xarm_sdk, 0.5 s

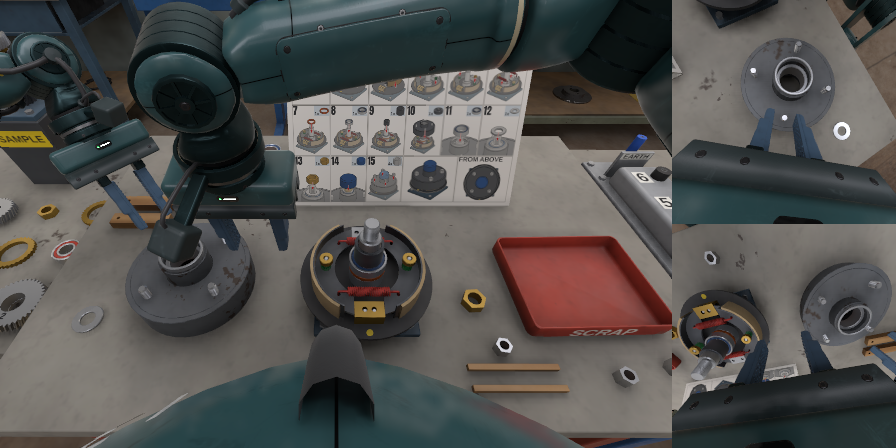R 350 92 154, 14 -1 -99, 1 100 -1, 47. L 435 270 106, -34 -38 -86, -74 67 -1, 27. Base. Camera 108 0 452, 66 0 -75, 0 -100 0
right.set_servo_cartesian([350.0, 92.5, 154.1, -179.5, 8.0, 179.5])
right.set_gripper_position(366)
left.set_servo_cartesian([434.9, 269.7, 106.1, -179.7, -30.5, -132.2])
left.set_gripper_position(212)
base.move(0.0, 0.0, 0.0)

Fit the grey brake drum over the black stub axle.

right.set_servo_cartesian([339.7, 154.2, 120.5, -179.8, 10.9, 221.7])
left.set_servo_cartesian([434.8, 269.4, 105.9, -179.6, -30.5, -132.3])
